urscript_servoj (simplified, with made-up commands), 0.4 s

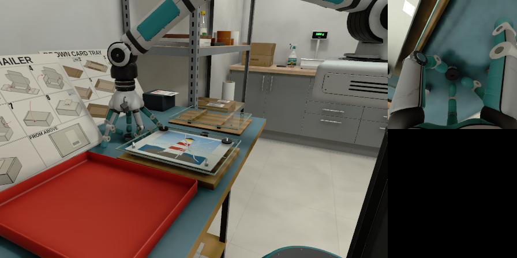R joints -25 65 64 0 51 36, 673 286 17, 0 0 -100, 98 -20 0, 39, tips 0 -28 133, 105 -34 136, 16 22 132, -16 22 133, -106 -35 135. Torso joints 763. Base. Camera 116 820 315, 48 -81 -34, -86 -51 3
servoj([-0.4349, 1.1318, 1.1198, 0.0004, 0.8927, 0.6320])
rq_move(192)
set_thumb([0.000, -0.028, 0.133])
set_index([0.105, -0.034, 0.136])
set_middle([0.016, 0.022, 0.132])
set_ring([-0.016, 0.022, 0.133])
set_little([-0.106, -0.035, 0.135])
set_torso([0.763])
set_base([0.000, 0.000, 0.0000])

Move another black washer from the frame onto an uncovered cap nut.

servoj([-0.4349, 1.0547, 1.1544, 0.0004, 0.9349, 0.6320])
rq_move(190)
set_index([0.113, -0.037, 0.129])
set_little([-0.112, -0.036, 0.130])
set_base([0.000, 0.000, -0.0001])
